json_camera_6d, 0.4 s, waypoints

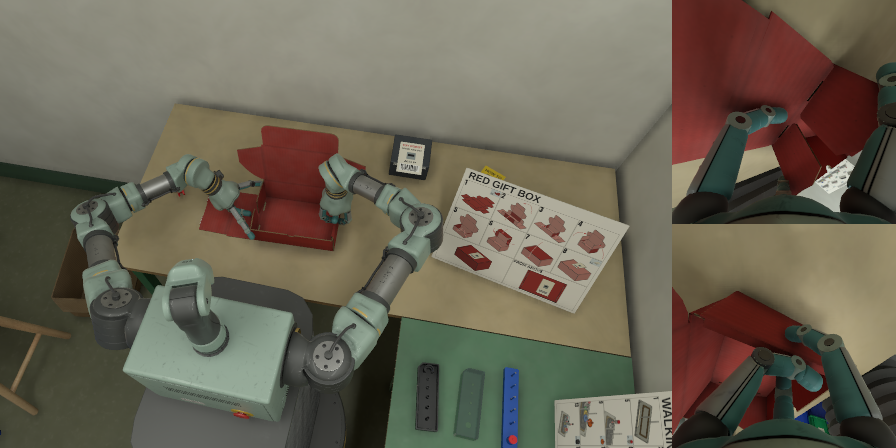R 2 -17 1532, 0 48 88, -17 87 -47, 20, tips 0 31 100, 10 4 147, -11 5 148. L -264 -34 1599, 54 47 70, 54 -83 13, 131, tips 0 102 135, 3 -3 143, -99 -58 125. Base. Camera 2163, 0 -48 -88
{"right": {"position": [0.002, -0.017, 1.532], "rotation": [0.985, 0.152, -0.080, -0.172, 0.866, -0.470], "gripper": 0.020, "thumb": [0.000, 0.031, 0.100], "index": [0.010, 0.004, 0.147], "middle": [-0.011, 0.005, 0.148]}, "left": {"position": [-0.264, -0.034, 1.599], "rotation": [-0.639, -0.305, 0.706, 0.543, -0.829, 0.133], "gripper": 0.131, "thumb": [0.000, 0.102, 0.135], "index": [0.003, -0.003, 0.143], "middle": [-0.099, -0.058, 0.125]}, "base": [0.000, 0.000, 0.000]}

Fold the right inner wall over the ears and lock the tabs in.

{"right": {"position": [-0.002, -0.018, 1.532], "rotation": [0.985, 0.152, -0.075, -0.170, 0.865, -0.472], "gripper": 0.005, "thumb": [0.000, 0.031, 0.100], "index": [-0.008, 0.004, 0.138], "middle": [-0.003, 0.002, 0.144]}, "left": {"position": [-0.258, -0.027, 1.605], "rotation": [-0.637, -0.301, 0.710, 0.543, -0.829, 0.136], "gripper": 0.132, "thumb": [0.000, 0.101, 0.136], "index": [0.016, -0.008, 0.148], "middle": [-0.089, -0.051, 0.136]}, "base": [0.000, 0.000, 0.000]}
